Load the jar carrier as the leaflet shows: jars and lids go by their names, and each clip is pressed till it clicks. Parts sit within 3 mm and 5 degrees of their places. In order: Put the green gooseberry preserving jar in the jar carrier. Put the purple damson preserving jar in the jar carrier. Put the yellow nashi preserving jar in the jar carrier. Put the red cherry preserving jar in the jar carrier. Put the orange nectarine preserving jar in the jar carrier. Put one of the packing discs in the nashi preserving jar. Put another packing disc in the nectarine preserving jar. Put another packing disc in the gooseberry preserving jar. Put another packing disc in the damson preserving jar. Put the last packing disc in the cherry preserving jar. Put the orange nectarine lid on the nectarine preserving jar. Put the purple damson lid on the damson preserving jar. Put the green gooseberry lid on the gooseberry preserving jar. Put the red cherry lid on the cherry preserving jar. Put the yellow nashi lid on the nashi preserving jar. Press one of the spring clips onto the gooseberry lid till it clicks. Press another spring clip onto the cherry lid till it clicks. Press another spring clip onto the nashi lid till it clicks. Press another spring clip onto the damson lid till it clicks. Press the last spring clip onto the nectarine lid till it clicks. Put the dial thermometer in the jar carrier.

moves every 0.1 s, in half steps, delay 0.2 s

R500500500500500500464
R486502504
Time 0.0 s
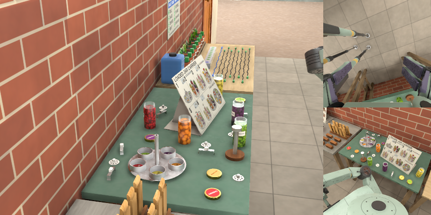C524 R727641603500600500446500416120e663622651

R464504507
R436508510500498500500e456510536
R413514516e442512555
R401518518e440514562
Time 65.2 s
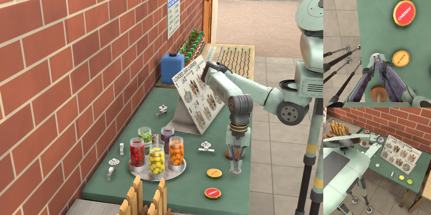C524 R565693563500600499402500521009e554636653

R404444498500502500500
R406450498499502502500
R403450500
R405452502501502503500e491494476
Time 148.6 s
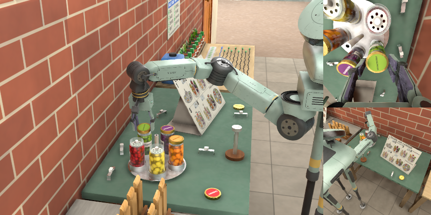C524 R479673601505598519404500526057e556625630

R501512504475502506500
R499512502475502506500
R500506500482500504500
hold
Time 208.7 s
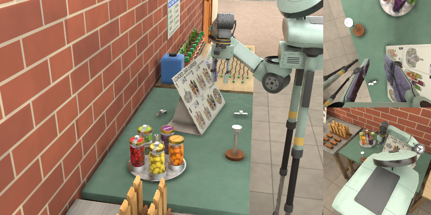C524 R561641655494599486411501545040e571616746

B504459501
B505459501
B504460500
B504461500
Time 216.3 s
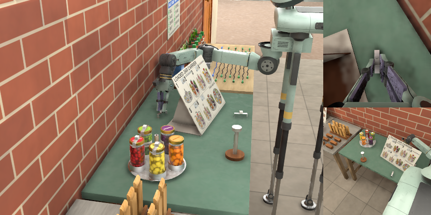C524 R496700707488594468425512565013e558655798

hold
hold
R500476500
R500448500
R502420501500498500500
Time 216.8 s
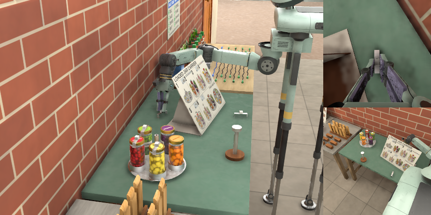C524 R496700707488594468425512565013e558655798

R504404501
R508396503500498500500
R509390503
R515390505502496501500
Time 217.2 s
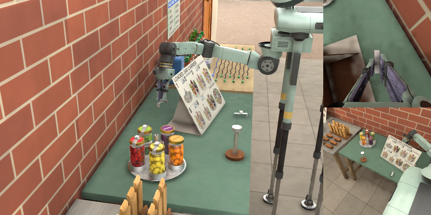C524 R497680707488594468424512564013e559644796

R521392507502496501500
R527392509499496502500
R534396513499496502500
R542404514502494501500
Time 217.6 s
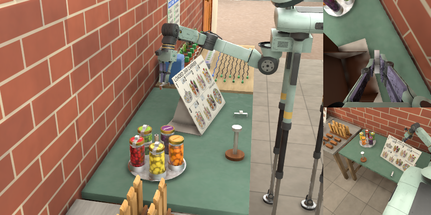C524 R501656709488594468422511562013e562632794

R552406515502492501500
R564416517502492501500
R576428519502492501500
R588446514502490501500
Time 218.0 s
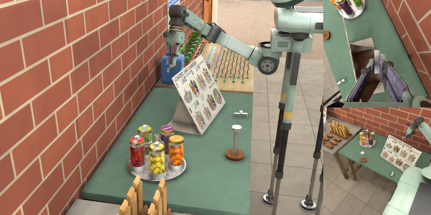C524 R511638712488594468420510559013e566624794

R598466509502488501500
R605496501501488503500e516500541
R603524494502488501500
R594546489502490501500
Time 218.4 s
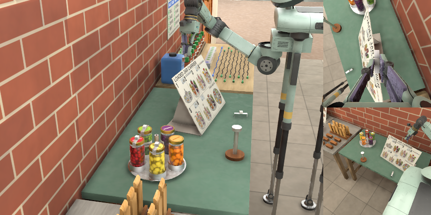C524 R530628715488594468415507553013e571617802

R583556490502490501500
R566552492501492498500
R546540494499494497500
R524524497
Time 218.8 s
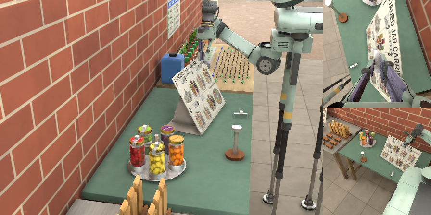C524 R551638712489594469411505546013e573621811

hold
hold
R500500500
hold
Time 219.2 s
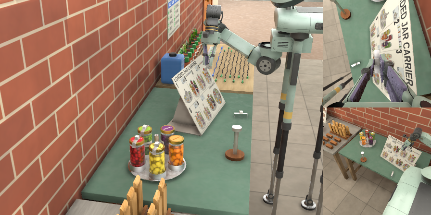C524 R554641712490594468411506545013e573622812

B500502500
B499505500
B498508500
B498511500
B497514500
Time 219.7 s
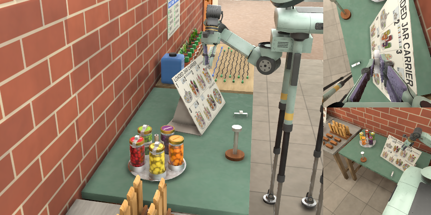C524 R554641711490594468411506545013e573622811

B496517500
B496520500
R501500498 B495522500
B495525500
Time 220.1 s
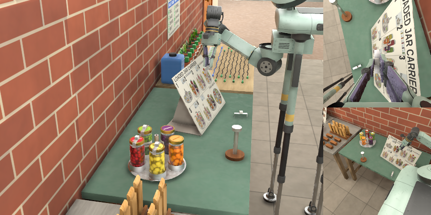C524 R554641706490594468411506545013e573622805

B494528500
B494531500
R501500498502500501500 B493533500
B493535500
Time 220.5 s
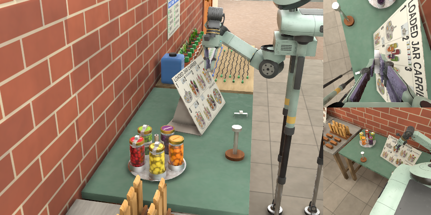C524 R554641695490594468411506545013e573622794

R500500500 B492537500
B492538500
B492540500
B491542500
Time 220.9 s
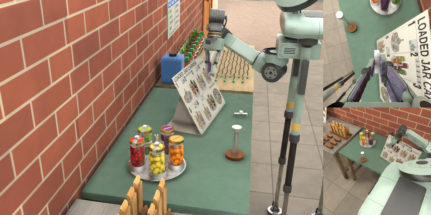C524 R554641679490594469411505545013e573622779

B491544500
B491544500
B491545500
B490545500
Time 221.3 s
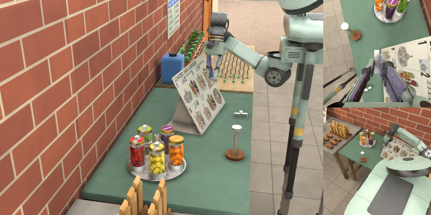C524 R554641661490594469411505545013e573622761

B490545500
B490545500
B491545500
B491545500
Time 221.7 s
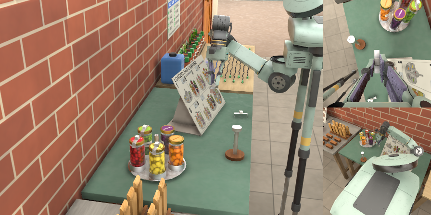C524 R554641638490594469411505545013e573622736

B491546500
B491544500
B491543500
B491542500
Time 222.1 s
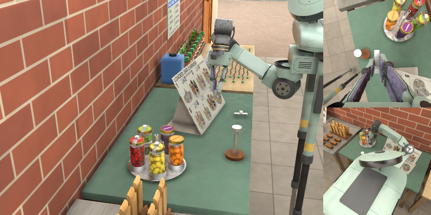C524 R554641618490594469411505545013e573622716

B491541500
B492540500
B492538500
B493536500
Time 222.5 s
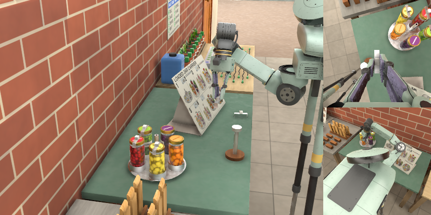C524 R554641600490594469411505545013e573622698

B493533500
B493531500
B494529500
B495526500
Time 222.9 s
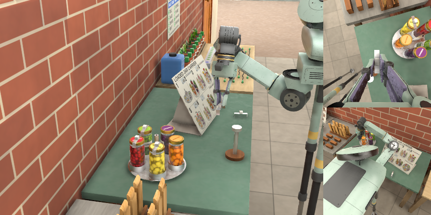C524 R553641587490594469411505545013e573622686

B495523500
B496520500
B496517500
B497515500
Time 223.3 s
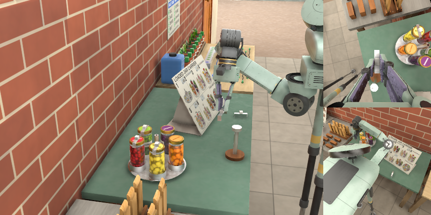C524 R553641574490594469411505545013e573622672

B498511500
B498508500
B499505500
hold
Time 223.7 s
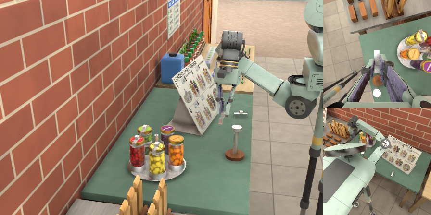C524 R553641568490594469411505545013e573622667

hold
hold
hold
hold
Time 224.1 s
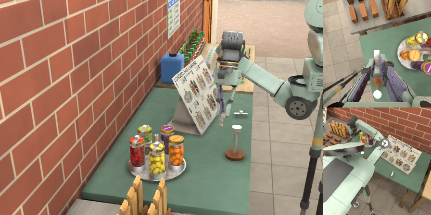C524 R553641567490594469411505545013e573622667

hold
R482506515500498500500
R463512530500496500500
R441522544500494500500
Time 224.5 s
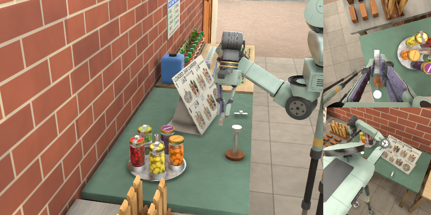C524 R552641568490594469410505544013e573623667

R430528553501492503500
R424532559503492503500
R424532559501492503500
R424532559501492503500
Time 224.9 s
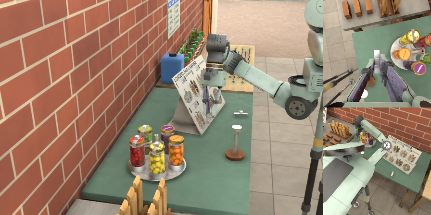C524 R540646577491594469408504540013e573628672

R421534560501492504500
R421534560501492504500
R422532558503492503500
R423528555503492503500
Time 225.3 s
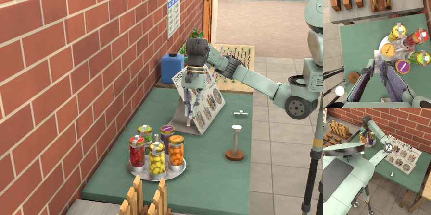C524 R521654591491594468406502533013e572638677

R427524548501492503500
R441518539501494503500
R462510527501496503500
R478504516
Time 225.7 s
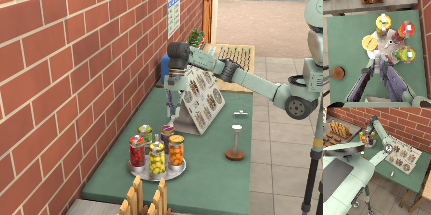C524 R506659602492595469404501528013e571641676

R492502506
R497500501
hold
hold
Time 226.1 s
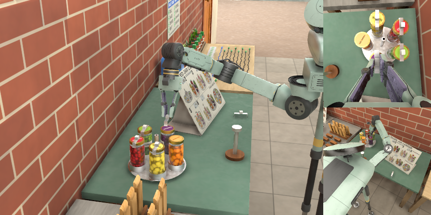C524 R503660604492595469404500527013e570642676

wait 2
R498512499
R499526497500498500500
R501532498
R500530500
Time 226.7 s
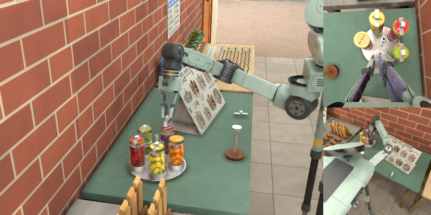C524 R503663604492595469404500527013e570643677

R499530502
R499530502
R500528500
R501524498
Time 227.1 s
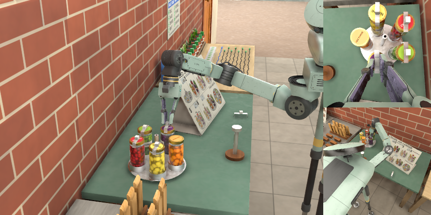C524 R503668604492595469404500526013e570646678

R500522500
R500526500
hold
hold
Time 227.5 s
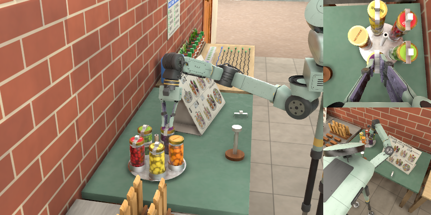C524 R503671604490594468404499526013e571648679

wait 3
R500516500
R500508500
R500502500
R500498500
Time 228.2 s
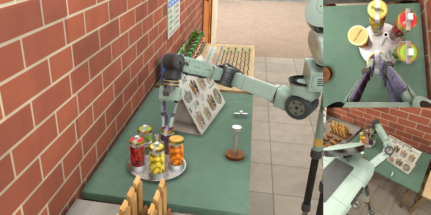C524 R503671604491594469404499526013e571648679

R500496500
hold
R501494498
hold
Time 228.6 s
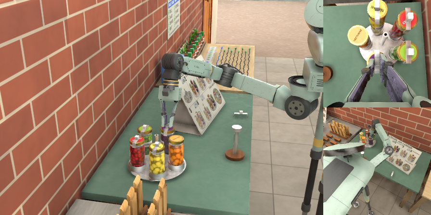C524 R503671604492595469404500526013e571648679

R500496500
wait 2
R502500501
R502504501500500500513e499512502
hold
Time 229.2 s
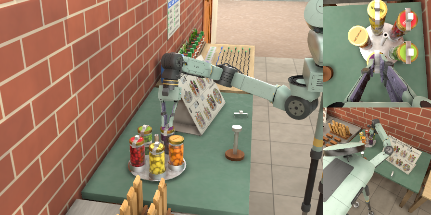C524 R503671604492595469404500526013e571647678

hold
hold
R498504499
hold
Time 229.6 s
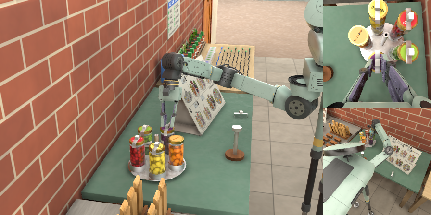C524 R503671604492595469404500526024e570648679

R500500500
R503482505500502500500
R510462514501506498514
R533462540502514494500
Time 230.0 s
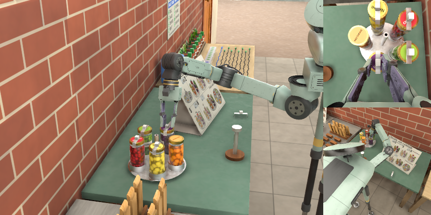C524 R503671604492595469404500526026e570648678

R556476567503524491500
R567488583506530489500
R572494587506530489500e576468571
R575500586506530489500e584468570
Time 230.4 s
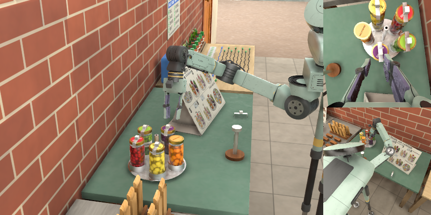C524 R510664612492595471407503536038e575645684

R576502588506532487500
R576504588504532487500
R575506586506530489500e593478552
R575510586506530489500e605468547
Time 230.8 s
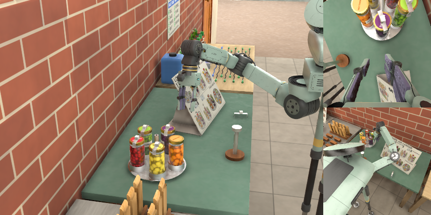C524 R526664631493597477418507557040e592640699

R575512586506532489500
R577516586506532489500
R577518584507532492500
R575522579507532492500
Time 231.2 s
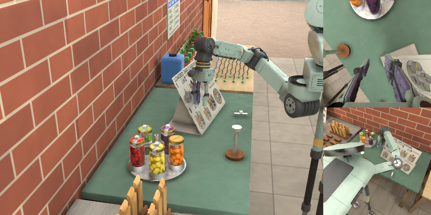C524 R541665649495598482434510575040e613636710

R574528577507530492500
R576538578506530494500e611496509
R577544574506530494500e618486499
R578546570506530494500e611496495
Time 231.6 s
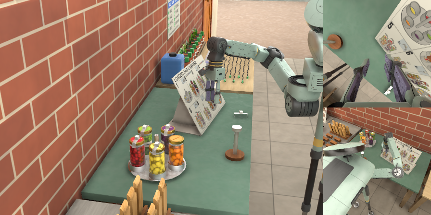C524 R558670666496599488454509588040e635638716

R576546565506528494500
R579544568506530496500
R580540571506530496500
R580532571508530496500
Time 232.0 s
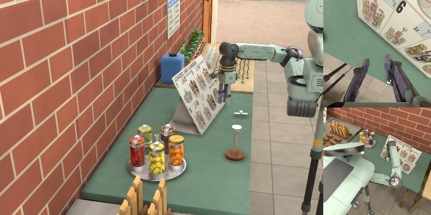C524 R574680681498600493475506597040e659638715

R571526566508528496500
R558518553506524496500
R540510538503516497500
R524506523503510499500
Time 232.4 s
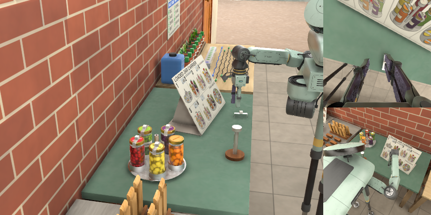C524 R591688696499600498497502600040e680643710

R510502509
R503500503
R499500502
hold
